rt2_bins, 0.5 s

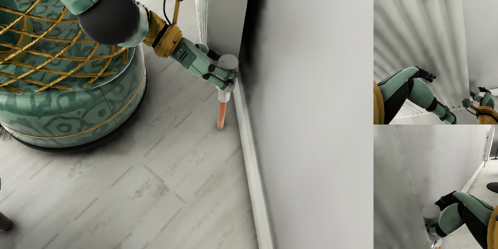R 384 -143 238, 75 25 -62, 31 -95 -1, 34, tips 11 16 104, 18 62 105, 3 63 105. L 289 -14 483, 11 -36 -93, -93 -36 3, 81, tips 13 10 103, 18 -89 104, 3 -89 105. Camera 289 -577 766, 1 50 -86, 100 -6 -2

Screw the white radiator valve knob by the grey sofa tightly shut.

0 125 127 130 128 128 128 132 124 102 136 129 147 133 128 140 131 128 128 128 128 128 128 0 128 128 128 128 128 128 128 128 128
